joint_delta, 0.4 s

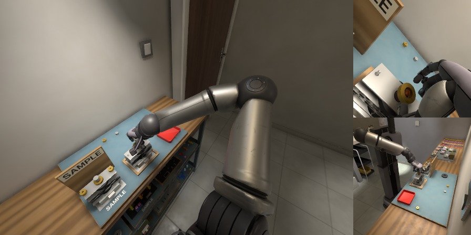R joints 152 53 23 128 71 37 -114, 471 -161 124, 3 3 -100, 98 17 4, 26, tips 13 12 90, 13 66 92, 5 36 59, -8 33 53. Torso joints 764. Base. Camera 111 -60 584, 54 -51 -67, -69 -73 0

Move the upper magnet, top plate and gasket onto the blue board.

R526479521487597535436499t500500500i500501500m500500503r500500502 B500500500
